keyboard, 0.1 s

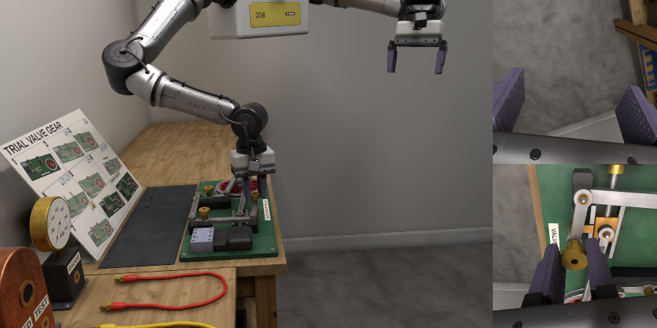R -3 364 899, 1 100 0, -98 0 -22, 24. L 389 106 982, -11 99 -11, -84 -3 54, 94. Base. Camera 450, -2 31 95, 100 6 0

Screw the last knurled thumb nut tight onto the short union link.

R> e13 x24
